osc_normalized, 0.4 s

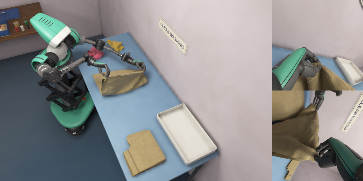R 554 -86 1072, 62 -63 -46, 71 70 0, 0, tips 18 46 121, 22 62 127, 4 59 126, -12 53 122, -27 55 110. L 790 199 947, 67 -67 -31, -71 -71 0, 0, tips 15 -45 122, 18 -61 126, 3 -57 125, -13 -52 122, -28 -54 110. Base. Camera 1150 -1123 2320, -19 60 -77, 94 33 2

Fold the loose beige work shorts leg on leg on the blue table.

[-0.059, 0.054, -0.093, 0.010, 0.018, 0.001, 1.00, 0.000, 0.000, 0.000, 0.000, 0.000, 0.000, 0.000, 0.000, 0.000, 0.000, 0.000, 0.000, 0.000, 0.000, 0.000, -0.021, 0.021, -0.025, 0.001, 0.001, -0.014, 1.00, 0.000, 0.000, 0.000, 0.000, 0.000, 0.000, 0.000, 0.000, 0.000, 0.000, 0.000, 0.000, 0.000, 0.000, 0.000, 0.000, 0.000, 0.000]
